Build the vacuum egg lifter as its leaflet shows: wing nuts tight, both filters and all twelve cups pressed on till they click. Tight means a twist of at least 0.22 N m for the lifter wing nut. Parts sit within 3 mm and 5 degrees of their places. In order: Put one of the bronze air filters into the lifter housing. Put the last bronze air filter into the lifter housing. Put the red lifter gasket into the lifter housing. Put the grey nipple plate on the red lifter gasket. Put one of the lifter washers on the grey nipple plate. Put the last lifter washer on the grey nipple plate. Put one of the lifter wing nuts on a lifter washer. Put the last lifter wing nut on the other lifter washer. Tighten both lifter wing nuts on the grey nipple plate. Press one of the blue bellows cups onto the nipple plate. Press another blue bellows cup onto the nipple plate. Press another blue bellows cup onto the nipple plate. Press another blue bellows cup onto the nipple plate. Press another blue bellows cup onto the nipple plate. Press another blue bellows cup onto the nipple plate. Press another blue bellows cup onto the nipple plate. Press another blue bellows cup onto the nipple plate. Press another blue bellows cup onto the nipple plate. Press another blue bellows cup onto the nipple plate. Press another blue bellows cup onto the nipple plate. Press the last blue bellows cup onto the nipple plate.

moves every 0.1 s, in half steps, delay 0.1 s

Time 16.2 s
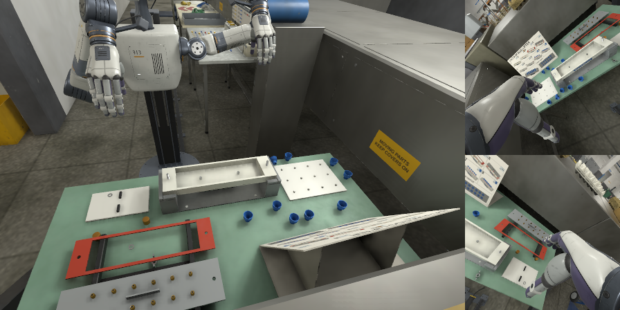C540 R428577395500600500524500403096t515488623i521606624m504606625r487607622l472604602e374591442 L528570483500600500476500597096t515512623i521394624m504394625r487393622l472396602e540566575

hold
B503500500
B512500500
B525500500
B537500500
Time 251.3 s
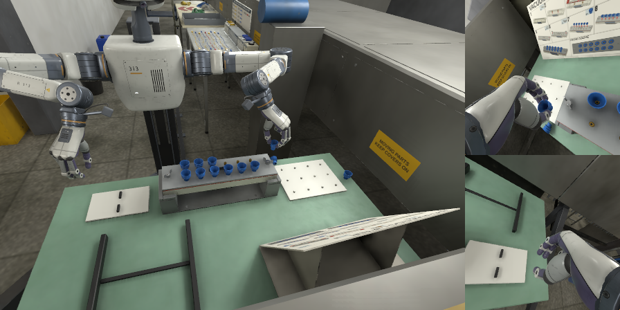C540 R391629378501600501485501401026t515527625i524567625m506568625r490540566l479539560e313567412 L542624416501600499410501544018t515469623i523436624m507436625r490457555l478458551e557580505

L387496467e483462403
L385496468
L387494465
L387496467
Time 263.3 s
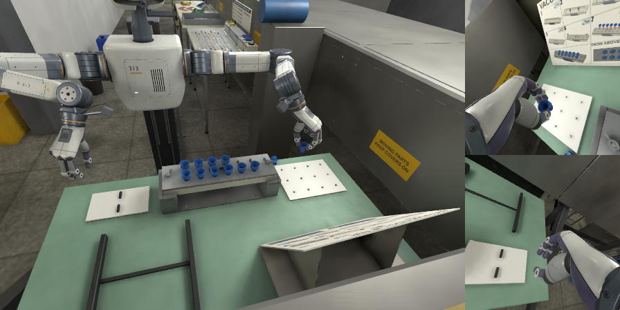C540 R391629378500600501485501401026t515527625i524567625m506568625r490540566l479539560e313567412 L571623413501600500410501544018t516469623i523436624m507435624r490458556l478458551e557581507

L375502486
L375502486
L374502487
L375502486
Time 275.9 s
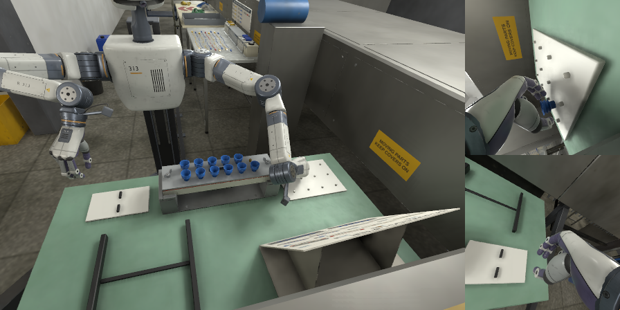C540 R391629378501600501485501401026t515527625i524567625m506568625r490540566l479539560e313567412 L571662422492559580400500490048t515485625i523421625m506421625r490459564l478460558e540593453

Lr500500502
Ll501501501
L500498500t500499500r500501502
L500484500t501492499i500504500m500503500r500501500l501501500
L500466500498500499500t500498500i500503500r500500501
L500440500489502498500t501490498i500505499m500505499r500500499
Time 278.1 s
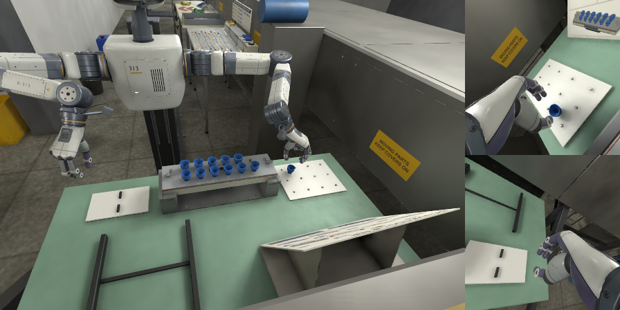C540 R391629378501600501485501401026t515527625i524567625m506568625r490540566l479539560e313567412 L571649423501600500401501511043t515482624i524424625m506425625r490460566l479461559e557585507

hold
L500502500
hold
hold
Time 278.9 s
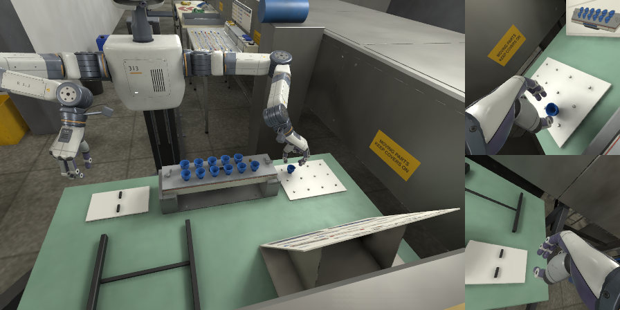C540 R391629378501600501485501401026t515527625i524567625m506568625r490540566l479539560e313567412 L571653423500600500401500511043t515482624i524424625m506425625r490460566l479461559e557586507

L498534500
L498534500
L500526500
L500514500
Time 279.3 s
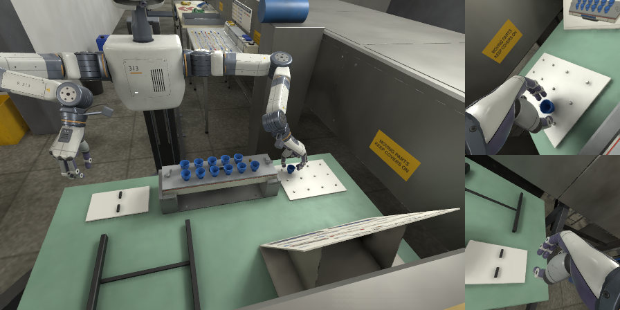C540 R391629378501600501485501401026t515527625i524567625m506568625r490540566l479539560e313567412 L570659423500600500401500511043t515482624i524424625m506425625r490460566l479461559e557587506

L500506500
hold
Lt500494500i500505500m500505500
Lt500488500i500511500m500511500
Lt500488500i500511500m500511500
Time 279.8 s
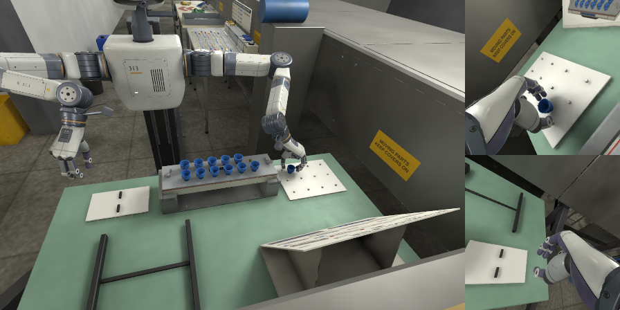C540 R391629378501600501485501401026t515527625i524567625m506568625r490540566l479539560e313567412 L570661423500600500401500511041t515481624i524425625m506426625r490460566l479461559e557587505

Lt500490500i500511500m500510500
Lt501493498i500502499m500502498r500500499
Lt502480493i499506497m500507496r500500497l500499498
Lt504469487i498511495m500513493l501500497
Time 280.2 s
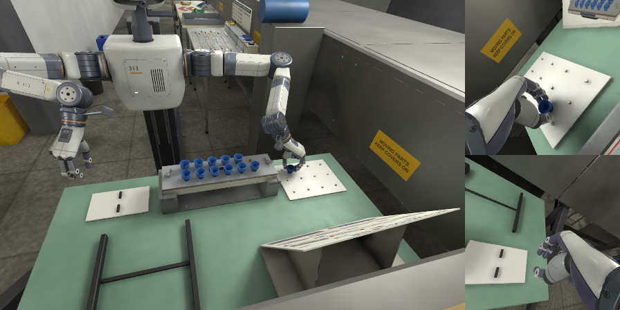C540 R391629378501600501485501401026t515527625i524567625m506568625r490540566l479539560e313567412 L570660423500600500401500511024t515474625i524435626m506434626r490460566l479461559e557587505

Li498513496r500500497l501499497
L500498500t503472488i498517495m499517493r500500497l501499498
L500486500t502473489m499517493r500500497l500500498
L500470500r500500497l500500498
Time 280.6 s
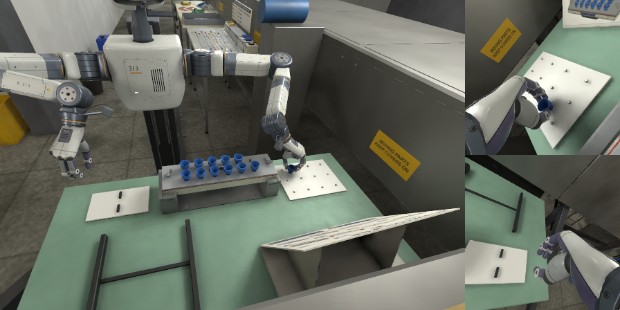C540 R391629378501600501485501401026t515527625i524567625m506568625r490540566l479539560e313567412 L570660423500600500401500511019t516468623i524434625m507434624r490460562l479460556e557587505

L500444500i497515495r500500497l500500498
Re498500500 L498422499e499484513
L489404496500502500500r500499497l500499498
L478396493500504500500
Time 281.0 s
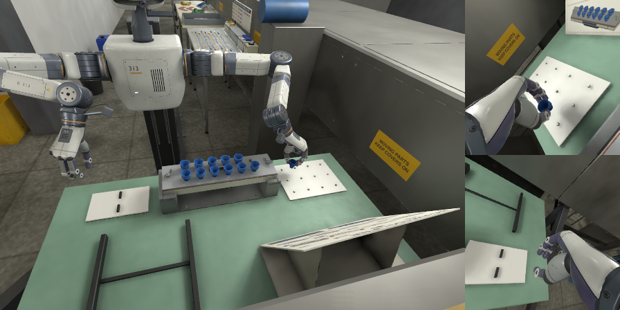C540 R391629378501600501485501401026t515527625i524567625m506568625r490540566l479539560e313567412 L570653423500600500401500511018t515469623i524435625m507435624r490460559l479460554e557586507

L460400489500508500500
L444410482500512500500r500499499l500499499
L425428477500516500500
L411446472502520500500
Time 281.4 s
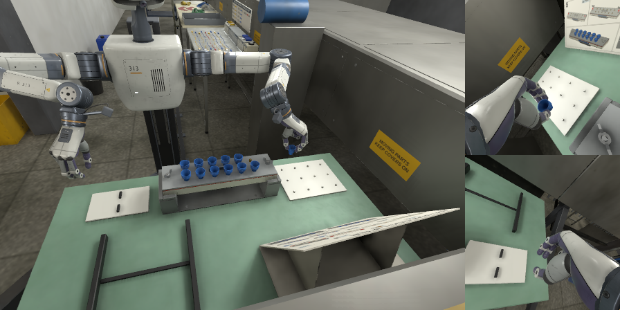C540 R391629378501600501485501401026t515527625i524567625m506568625r490540566l479539560e313567412 L563631421500600500401500516018t515469623i524435625m507435624r490459557l478459552e557583507

L400466470502522501500t504472489r500498499e498474455
L396480467500522502500e493470446
L392492468500522500500e492472442
L394500470500522500500e489476437
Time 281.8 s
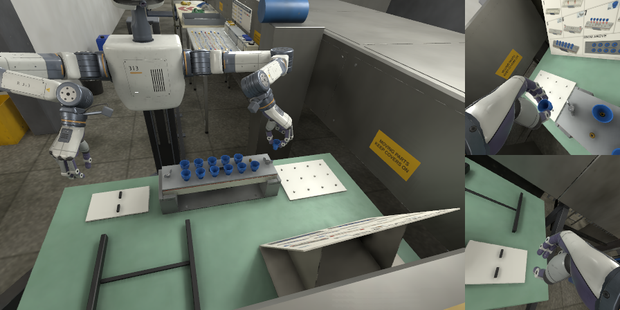C540 R391629378500600501485501401026t515527625i524567625m506568625r490540566l479539560e313567412 L547623416500600500404500528018t515469623i524435625m507435624r490458556l478458551e556578498

L407514473500520502500e488482441
L427528478500516502500
L460536487
L485534495500504500500
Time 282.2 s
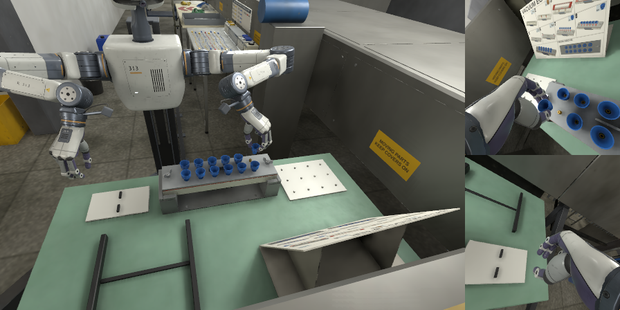C540 R391629378501600501485501401026t515527625i524567625m506568625r490540566l479539560e313567412 L526625410500600500409500542018t516469623i523435625m507435624r490457556l478458551e554574487

hold
L500508502
hold
hold
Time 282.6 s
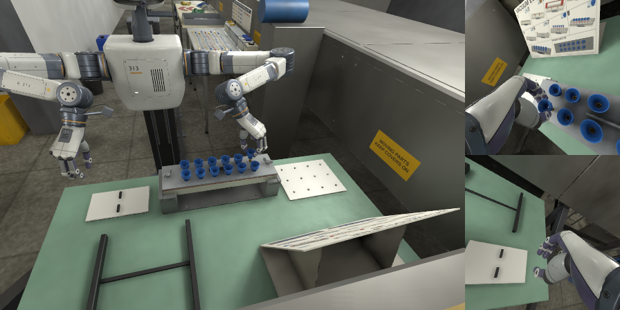C540 R392629378500600501485501401026t515527625i524567625m506568625r490540566l479539560e313567412 L524630409500600500410500544020t516470624i524435625m507435624r490457556l478458551e554575485

Lt502470487i498514495m499515494
L502504500t502466485i498516495m499517493
L502508500t503465483i498517494
L504514501m499518492
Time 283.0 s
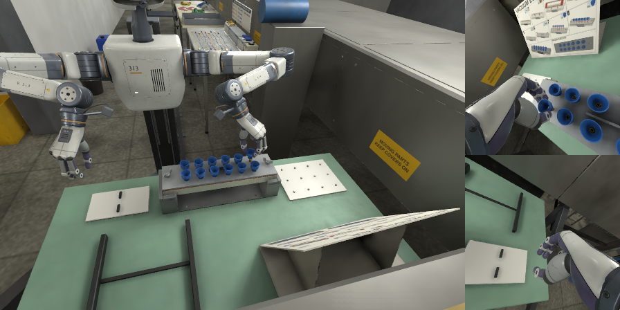C540 R391629378501600501485501401026t515527625i524567625m506568625r490540566l479539560e313567412 L524630409500600500410500544021t516471624i524435625m506434625r490457556l478458551e554575485

L505516503t503465484
L505516503
L502516501
L500512500
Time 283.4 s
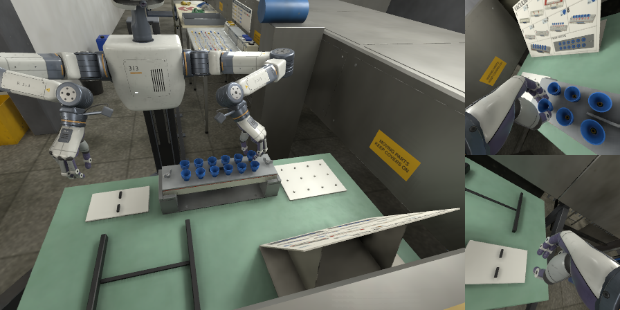C540 R391629378501600501485501401026t515527625i524567625m506568625r490540566l479539560e313567412 L525633410500600500410500544021t516471624i525435625m506434625r490457556l478458551e554577486

hold
hold
hold
L500508500t503464483m499520491
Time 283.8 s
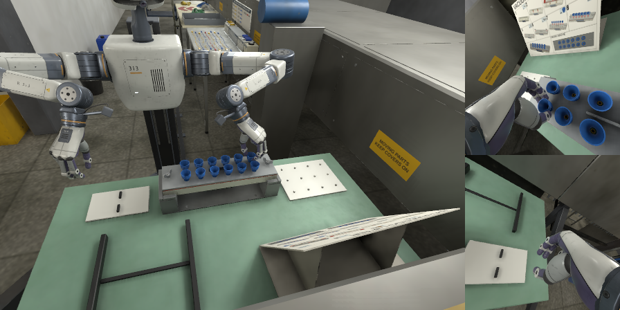C540 R391629378501600501485501401026t515527625i524567625m506568625r490540566l479539560e313567412 L525634410500600500410500544021t516471624i525435625m506434625r490457556l478458551e554577485

L500514500t503463483i496518494
L500520500t503463482
L500526500
L500526500
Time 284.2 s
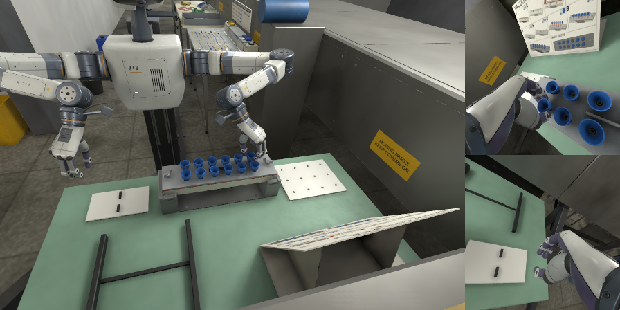C540 R391629378501600501485501401026t515527625i524567625m506568625r490540566l479539560e313567412 L524635410500600499410501544021t515471624i524435625m506434625r490457556l478458551e554577485

Lt505462482i497518493
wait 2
L500510500t502480493i499509497m500510496
L500500500t499500500i500500501m500500501
L500498500t500502500i500498500m500498500
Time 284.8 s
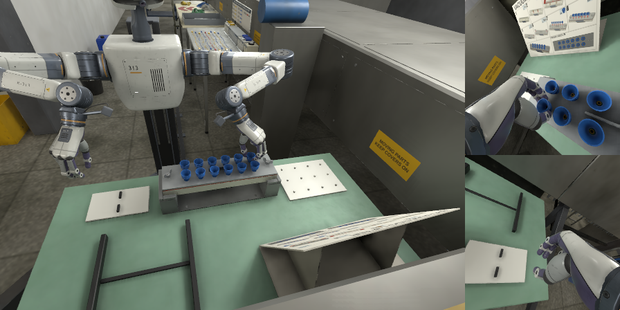C540 R391629378501600501485501401026t515527625i524567625m506568625r490540566l479539560e313567412 L524635410501600499410501544021t516471624i524435624m506434624r490457556l478458551e554578485

Lt500503500i500496500m500496500
Lt500507500i500492500m500493500r500501502l500501501
Lt500508500i500492500m500493500r500503503l501502505
Lt500505500i500496500m500497500r500501505l500501503
